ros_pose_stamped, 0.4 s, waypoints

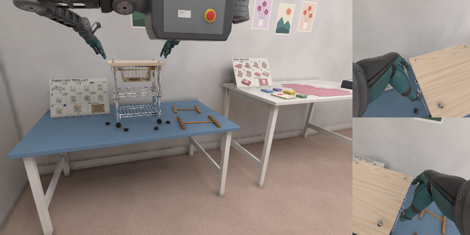R 506 -35 461, 3 41 -91, 100 -1 3, 71, tips 15 -7 124, 20 102 125, 4 56 110, -10 40 66. L 509 346 457, 3 -43 -90, -100 1 -3, 55, tips 15 1 125, 15 -94 125, 6 -44 74, -10 -40 66. Base. Camera -856 325 529, 89 -30 -34, -31 -95 2
right_pose: {position: {x: 0.5057, y: -0.0350, z: 0.4610}, orientation: {x: -0.691, y: -0.692, z: -0.160, w: 0.135}}
right_gripper: {position: 0.0712}
right_thumb: {thumb_x: 0.0153, thumb_y: -0.0070, thumb_z: 0.1242}
right_index: {index_x: 0.0196, index_y: 0.1018, index_z: 0.1252}
right_middle: {middle_x: 0.0043, middle_y: 0.0565, middle_z: 0.1095}
right_ring: {ring_x: -0.0098, ring_y: 0.0401, ring_z: 0.0662}
left_pose: {position: {x: 0.5086, y: 0.3460, z: 0.4566}, orientation: {x: 0.682, y: -0.697, z: 0.167, w: 0.146}}
left_gripper: {position: 0.0551}
left_thumb: {thumb_x: 0.0154, thumb_y: 0.0012, thumb_z: 0.1247}
left_index: {index_x: 0.0151, index_y: -0.0943, index_z: 0.1253}
left_middle: {middle_x: 0.0062, middle_y: -0.0435, middle_z: 0.0744}
left_ring: {ring_x: -0.0098, ring_y: -0.0398, ring_z: 0.0656}
base: {forward: 0.0000, left: 0.0000, turn_left: 0.000}

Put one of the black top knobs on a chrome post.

right_pose: {position: {x: 0.5056, y: -0.0350, z: 0.4611}, orientation: {x: -0.691, y: -0.692, z: -0.160, w: 0.136}}
right_gripper: {position: 0.0960}
right_thumb: {thumb_x: 0.0153, thumb_y: -0.0121, thumb_z: 0.1235}
right_index: {index_x: 0.0235, index_y: 0.1061, index_z: 0.1241}
right_middle: {middle_x: 0.0063, middle_y: 0.1061, middle_z: 0.1251}
right_ring: {ring_x: -0.0098, ring_y: 0.0401, ring_z: 0.0663}
left_thumb: {thumb_x: 0.0152, thumb_y: 0.0011, thumb_z: 0.1247}
left_index: {index_x: 0.0151, index_y: -0.0945, index_z: 0.1252}
left_middle: {middle_x: 0.0062, middle_y: -0.0435, middle_z: 0.0745}
left_ring: {ring_x: -0.0099, ring_y: -0.0398, ring_z: 0.0657}
base: {forward: 0.0000, left: -0.0002, turn_left: 0.000}
